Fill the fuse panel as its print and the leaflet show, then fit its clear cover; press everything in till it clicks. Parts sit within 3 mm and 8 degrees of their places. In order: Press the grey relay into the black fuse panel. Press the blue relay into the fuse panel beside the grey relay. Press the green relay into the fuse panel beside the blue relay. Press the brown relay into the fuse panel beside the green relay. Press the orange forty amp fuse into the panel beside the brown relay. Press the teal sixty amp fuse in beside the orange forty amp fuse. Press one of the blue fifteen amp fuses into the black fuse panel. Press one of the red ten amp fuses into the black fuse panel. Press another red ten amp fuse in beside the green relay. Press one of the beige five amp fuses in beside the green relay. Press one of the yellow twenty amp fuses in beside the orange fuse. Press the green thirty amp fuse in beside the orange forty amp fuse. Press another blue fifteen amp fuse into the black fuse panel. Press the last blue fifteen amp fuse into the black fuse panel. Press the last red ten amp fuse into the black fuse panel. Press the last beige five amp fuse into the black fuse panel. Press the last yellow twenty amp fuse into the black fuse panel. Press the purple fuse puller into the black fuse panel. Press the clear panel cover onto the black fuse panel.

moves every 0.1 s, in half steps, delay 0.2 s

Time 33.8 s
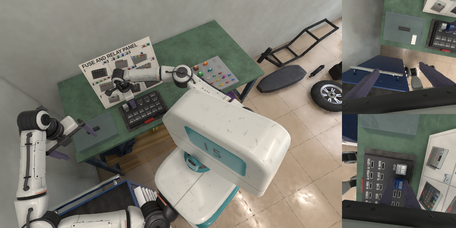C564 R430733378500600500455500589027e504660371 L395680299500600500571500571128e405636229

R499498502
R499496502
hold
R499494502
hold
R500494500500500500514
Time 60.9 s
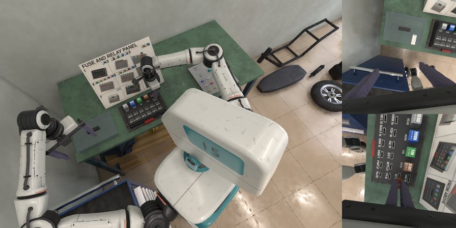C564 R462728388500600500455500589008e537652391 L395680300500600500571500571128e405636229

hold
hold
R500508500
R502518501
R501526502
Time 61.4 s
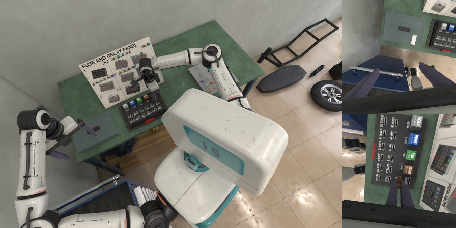C564 R462729388500600500455500589008e537653391 L395680300500600500571500571128e405636229

R499528502
R500526500
R500526500
R502524501
hold
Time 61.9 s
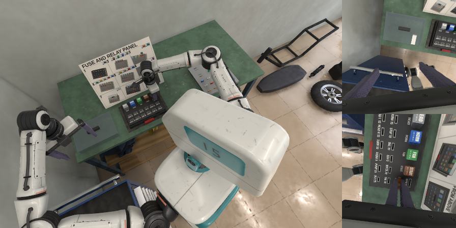C564 R462734388500600500455500589008e537655391 L395680299500600500571500571128e405636229

R502506501
R502498501
R500496500
hold
hold
hold
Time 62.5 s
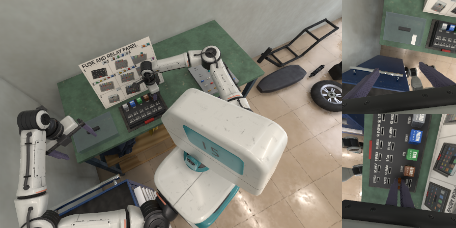C564 R462734388500600500455500589008e537655391 L395680300500600500571500571128e405636229

R500496500500500500514
R500496500500500500513
hold
hold
R502496501
R502476501
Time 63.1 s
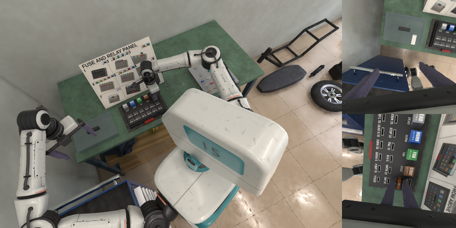C564 R462733388500600500455500589021e537655391 L395680300500600500571500571128e405636229

R507456504
R535460521
R569474542
R588490554
R592496557
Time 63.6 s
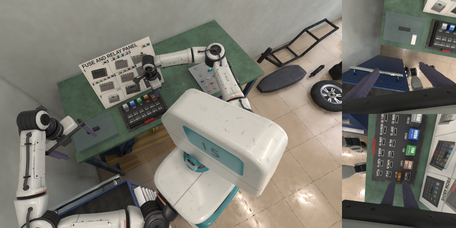C564 R473724394500600500455500589021e545652393 L395680300500600500571500571128e405636229

R590500556e586500507
R590500554
R592500555
R592502555
R592502557
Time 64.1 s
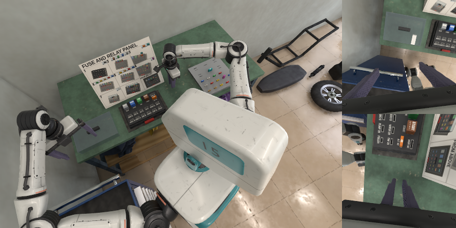C564 R498724409499600500455500589021e570653395 L395680300500600500571500571128e405636229

R592500557
R592500557
R592500557
R590500554
R590500554e548506481
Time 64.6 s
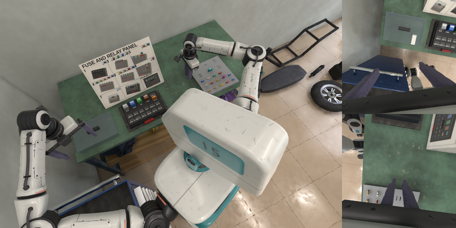C564 R523725424499600500455500589021e589658391 L395680300500600500571500571128e405636229

R590502556
R590508556
R587520551
R578528546
R556536536
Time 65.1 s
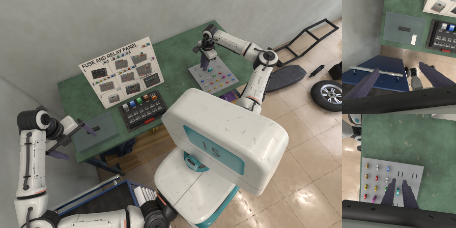C564 R545727437499600499455500589021e600661386 L395680300500600500571500571128e405636229

R535538521
R516524509
hold
hold
hold
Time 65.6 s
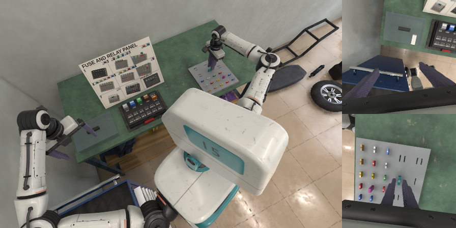C564 R554733442500600500455500589021e602663385 L395680300500600500571500571128e405636229

hold
R500522500
R500542500
R500536500
R498518501
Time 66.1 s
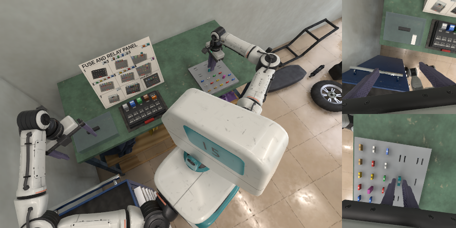C564 R554738442500600500455500589021e601664385 L395680300500600500571500571128e405636229

hold
hold
R500500500502500501479
hold
hold
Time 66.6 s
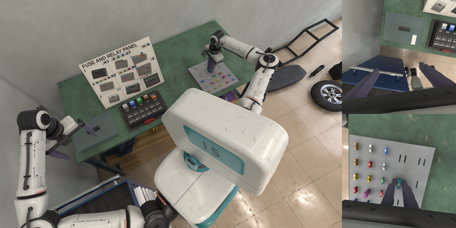C564 R554740442500600500455500589021e601664385 L395680300500600500571500571128e405636229

hold
hold
hold
R500496500
R500476500
R494452498
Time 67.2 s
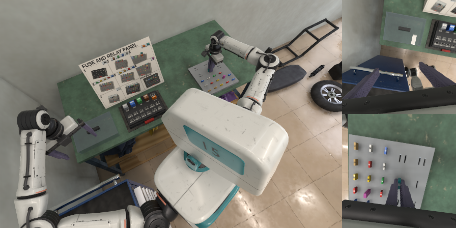C564 R554739442500600500455500589008e602664385 L395680300500600500571500571128e405636229

R471442485
R444444471
R424460461499500498500e468476516
R411478456
R406492453
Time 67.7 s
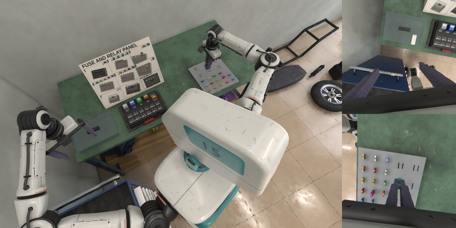C564 R543727437500600501455500589008e598661386 L395680300500600500571500571128e405636229

R404500450
R404500452
R404500452
R404500452
R404500452e433484513
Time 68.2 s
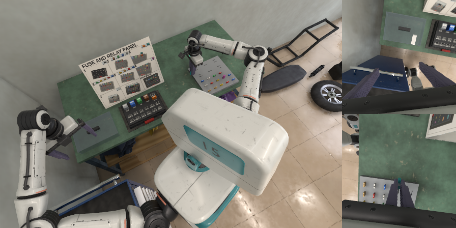C564 R517726424501600500455500590008e584657392 L395680300500600500571500571128e405636229

R406500453e430484510
R406500453e422488508
R404500452e422490504
R404500452
R406500453
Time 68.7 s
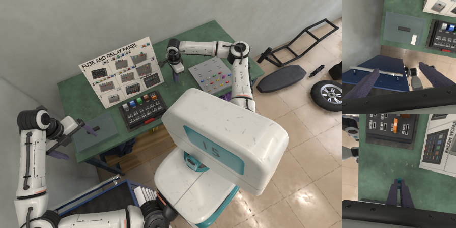C564 R491726412501600500455500590008e563653395 L395680300500600500571500571128e405636229

R406500453
R407500455
R413502457
R431508465
R451512477
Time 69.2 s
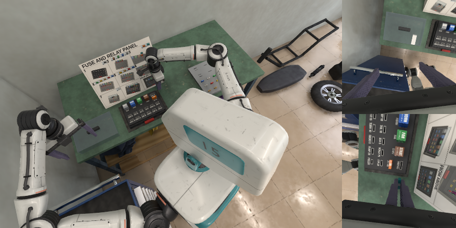C564 R465726399501600500455501590008e539653392 L395680300500600500571500571128e405636229

R474508488
R490504497
hold
R502500501
hold
R500500500
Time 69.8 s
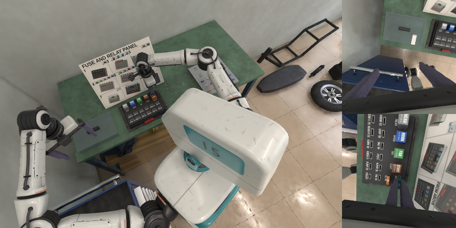C564 R458728396500600500455500589008e533654390 L395680300500600500571500571128e405636229

R500508500
R500516500
R500524500
R500528500
R500528500
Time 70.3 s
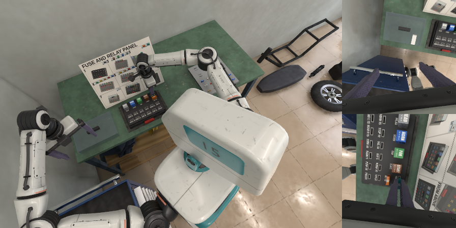C564 R458731396500600500455500589008e533656390 L395680300500600500571500571128e405636229

R502526501
R502524501
R502516501
R502506501
R502496501e502490499
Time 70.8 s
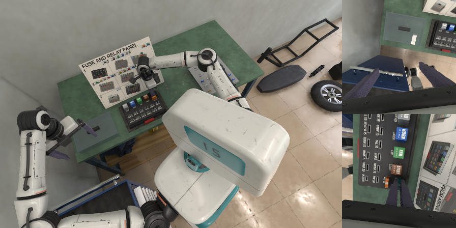C564 R458734396500600500455500589008e533657390 L395680299500600500571500571128e405636229

R502494501500500500500
hold
hold
R502494501500500500515
R502494501500500500513
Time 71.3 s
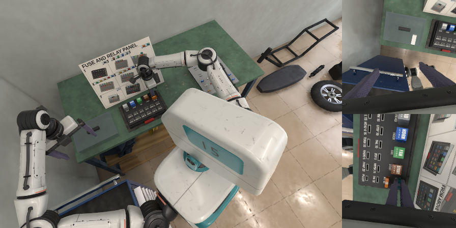C564 R458734396500600500455500589008e533656390 L395680300500600500571500571128e405636229

hold
R500496500
hold
hold
R500486500
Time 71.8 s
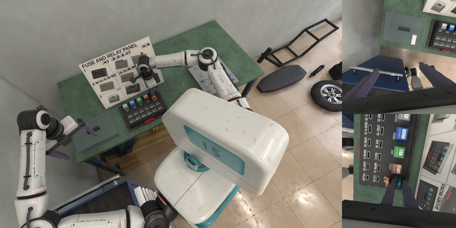C564 R458733396500600500455500589021e533656390 L395680300500600500571500571128e405636229

R502462501
R520454508
R555466519499500502500
R582482527498500501496
R591494530498500501500
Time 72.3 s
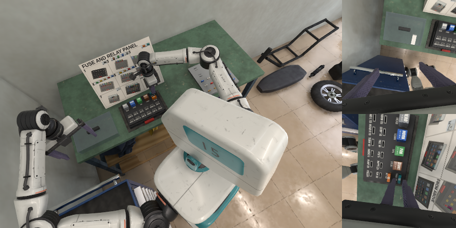C564 R464725398499600500455499589021e539652392 L395680299500600500571500571128e405636229

R592500528498500501500
R592500528498500501506
R591500530498500501500
R589500529498500501500e589502495
R589500529498500501500
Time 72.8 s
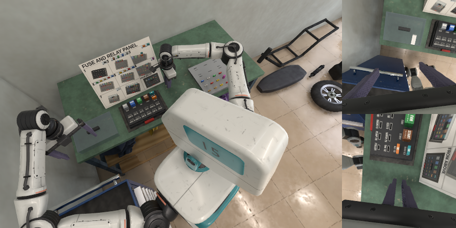C564 R489724405496600499455500589017e566654395 L395680300500600500571500571128e405636229

R590500527498500501500
R592502528498500501500
R591500530499500502500
R591502530499500502500
R589508529498500501500
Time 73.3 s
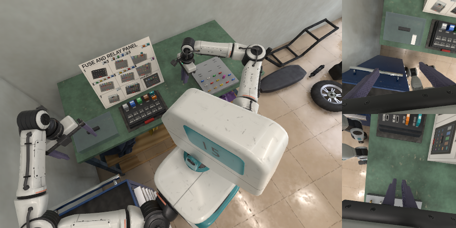C564 R514724413493600497455499589017e589658390 L395680300500600500571500571128e405636229

R588518528498500501500
R584532527498502501500
R568540523
R544544513500500500500
R521536506
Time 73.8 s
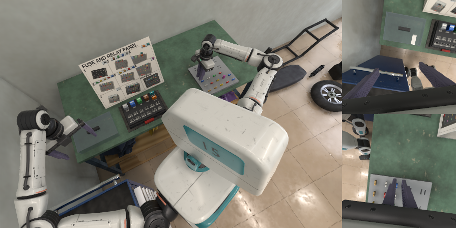C564 R536731420491599495456500590017e605664382 L395680300500600500571500571128e405636229

R510518503
hold
hold
hold
R498516499
R498530499
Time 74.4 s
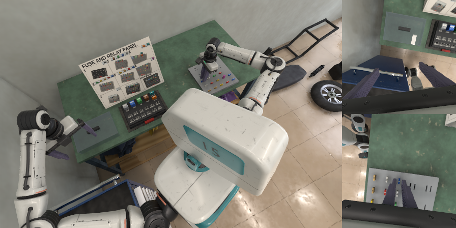C564 R539735421491600496455500590017e607665381 L395680300500600500571500571128e405636229

R499526502
R500514500
hold
hold
hold
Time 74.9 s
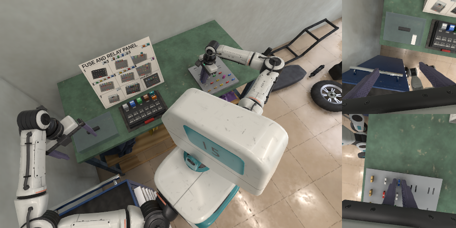C564 R539741421491600496455500589017e607665381 L395680300500600500571500571128e405636229

R499500502500500500483
hold
R500500500
hold
hold
hold
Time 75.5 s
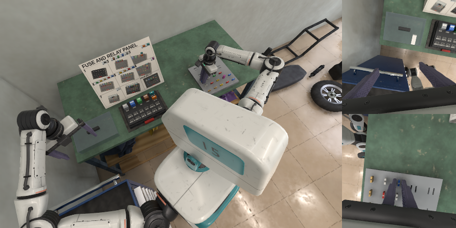C564 R539741421491600496455500590004e607665381 L395680300500600500571500571128e405636229

R500488500
R498464499
R480448490
R452446473
R427458459e462478522
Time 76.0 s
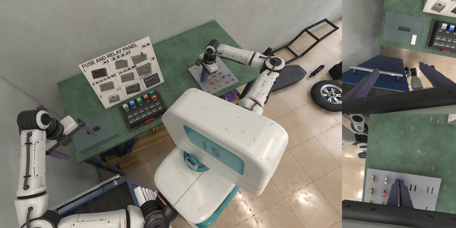C564 R538734420491599496456500590004e606665382 L395680300500600500571500571128e405636229

R416476454e452474527
R410488452
R409498450
R409500450
R409500450
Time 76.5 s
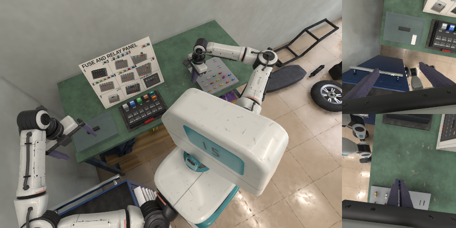C564 R515728408492600496455500590004e592659389 L395680300500600500571500571128e405636229

R409500450e427482520
R409500450e420480516
R409498450e415484512
R409500450e412488507
R409500450e414488501
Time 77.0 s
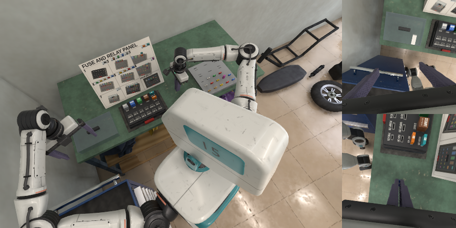C564 R492728396492600496455500590004e570654395 L395680300500600500571500571128e405636229

R408500451
R408500451
R411500450
R411500450
R409500450
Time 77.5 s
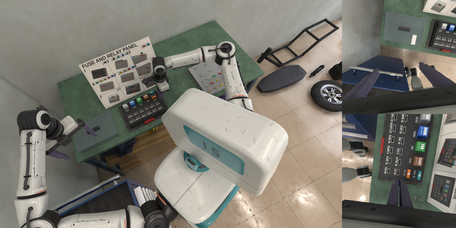C564 R467728382492600495455501590004e545653393 L395680300500600500571500571128e405636229

R409500450
R408498451
R410500452
R412502453e419500444
R422504460e429502445
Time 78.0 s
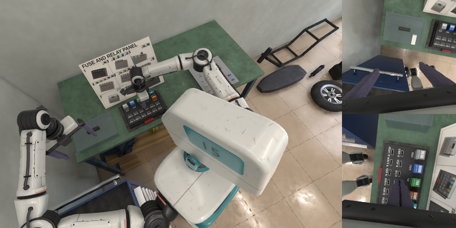C564 R442728369492600495455501590004e519654383 L395680300500600500571500571128e405636229

R440508470
R464512481
R483508493
hold
hold
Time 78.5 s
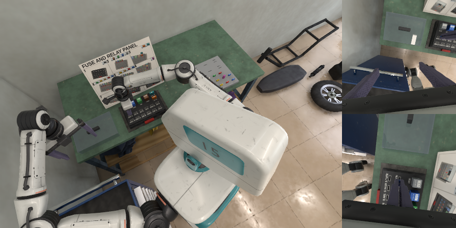C564 R426730360492600495455500590004e506656372 L395680300500600500571500571128e405636229

hold
R500506500
R500514500
R500520500
R500520500
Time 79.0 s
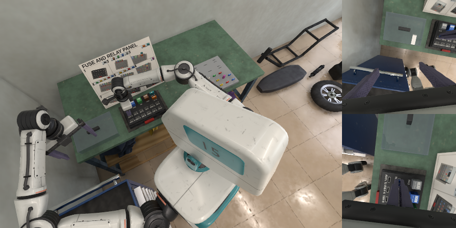C564 R426731360491600496455500590004e506657372 L395680300500600500571500571128e405636229

R500518500
R502520501
hold
hold
R500504500
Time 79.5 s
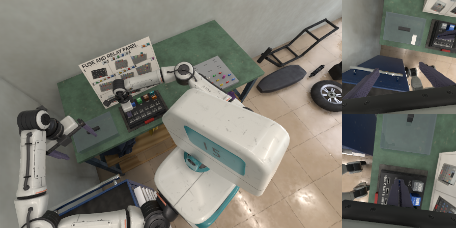C564 R426734360491599496455500590004e506658373 L395680300500600500571500571128e405636229

R500496500
hold
hold
hold
R500496500500500500514
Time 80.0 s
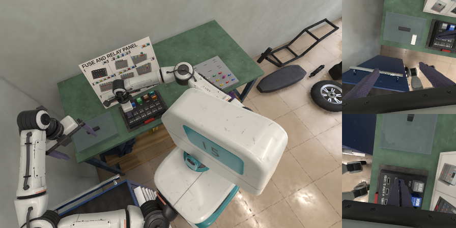C564 R426734360491600496455500590004e506658373 L395680300500600500571500571128e405636229

R500496500500500500513
hold
R502498501
R504488501
R507468504
R528462512
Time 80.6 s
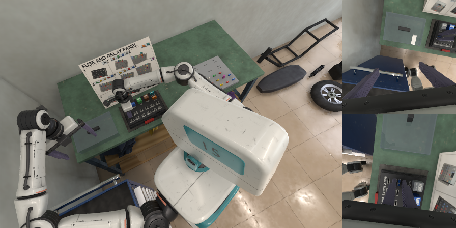C564 R427732360491600496455500590017e507657373 L395680300500600500571500571128e405636229

R561474527499500502500
R586488540
R596496543498500501500
R596500541498500501500
R596502543
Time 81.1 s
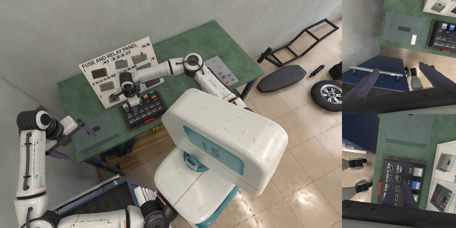C564 R443726368489599495456499590017e524652385 L395680300500600500571500571128e405636229

R596502543498500499500
R596502543498500499500
R596500543498500499500e604498521
R596500543498500499500
R596500543
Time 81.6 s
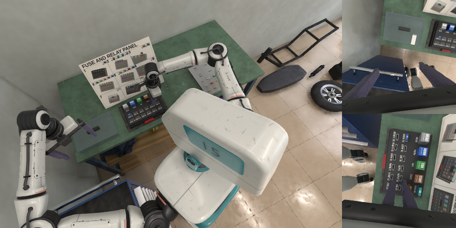C564 R467726378488599495456499590017e552652394 L395680300500600500571500571128e405636229

R596502543498500499500
R596502543498500501500
R596500541
R596500541500500500500
R594500543500500500500
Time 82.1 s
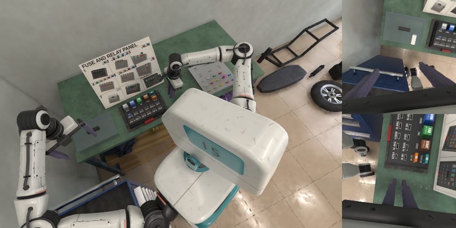C564 R493727390486599493456500590017e580657393 L395680300500600500571500571128e405636229

R594500543499500502500
R596500543
R596500543498500499500
R596500543498500499500
R594502543
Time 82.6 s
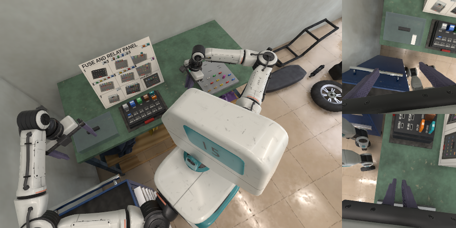C564 R519726401484598493456499590017e604663383 L395680300500600500571500571128e405636229

R594506543500500500500
R592512542499500502500
R588522539
R572532532
R549538523e513512483
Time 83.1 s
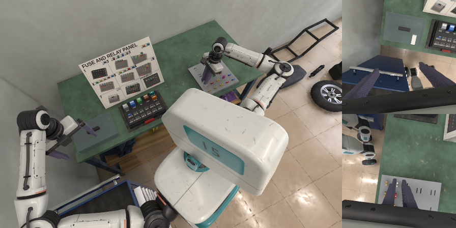C564 R544728413482598492456499590017e617668372 L395680300500600500571500571128e405636229

R528532512e505510491
R509516505e501506498
R500502500500500500500
R500500500
hold
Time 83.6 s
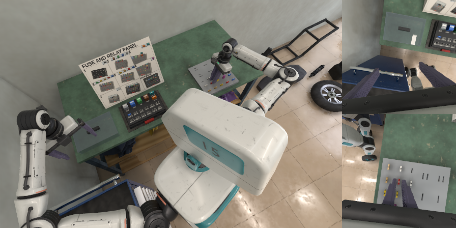C564 R554735417482598491455500590017e620670370 L395680300500600500571500571128e405636229

hold
R498518499
R498532499
R500528500
R500512500
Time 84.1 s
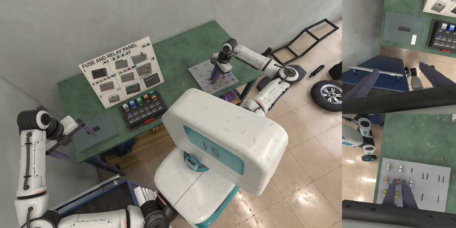C564 R554738417482598491455500589017e619669370 L395680300500600500571500571128e405636229

R500504500
hold
hold
R500500500500500500483
hold
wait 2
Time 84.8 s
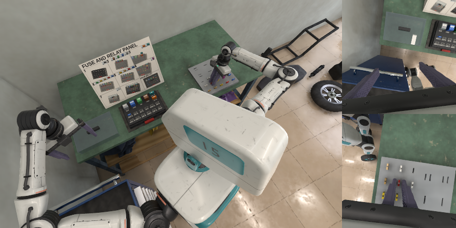C564 R554740417482598491455500589017e619669370 L395680300500600500571500571128e405636229

hold
hold
R500496500
R498476499
R493454496
R465446485
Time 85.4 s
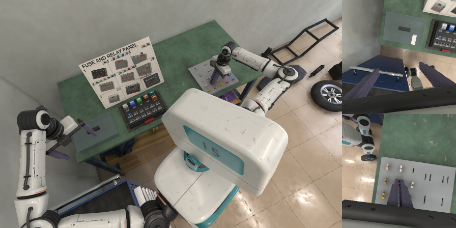C564 R554739417482598491455500590004e619669370 L395680300500600500571500571128e405636229

R435450472
R415466462
R406484457
R404494457
R403498456
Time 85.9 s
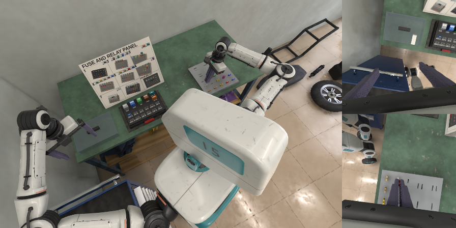C564 R536728409483598491455500589004e613666377 L395680300500600500571500571128e405636229

R403500456e438476540
R403500456e432470540
R402498458
R403500456
R404500457
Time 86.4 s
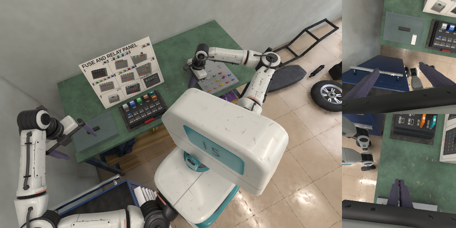C564 R512727398483598491455500589004e595660388 L395680300500600500571500571128e405635229

R404500457
R402500458e404480519
R403500456e402480512
R404498457e402484506
R402498458
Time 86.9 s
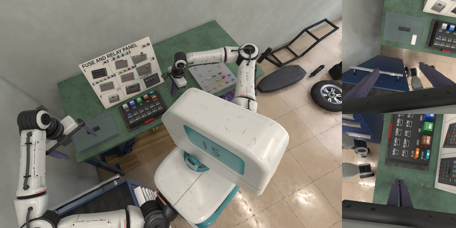C564 R483728386483598491455500589004e569655395 L395680300500600500571500571128e405636229

R402500458
R404502457
R403500456
R403500456
R406500459
